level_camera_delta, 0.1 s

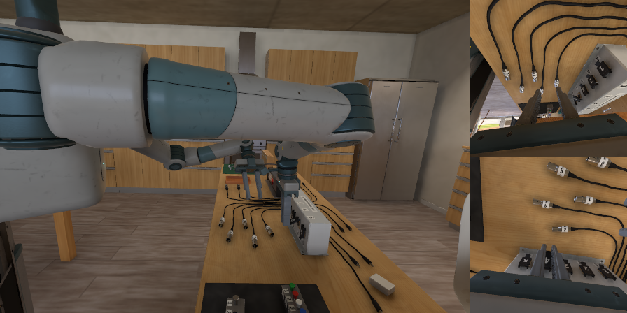R 193 383 696, 5 100 0, -2 0 100, 14. L 90 344 824, 13 75 -65, 98 1 21, 40. Base. Camera 453, 1 21 98, 100 -3 0

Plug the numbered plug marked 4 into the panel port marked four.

R498484498499500525496 L497520451483512498500 B500500500
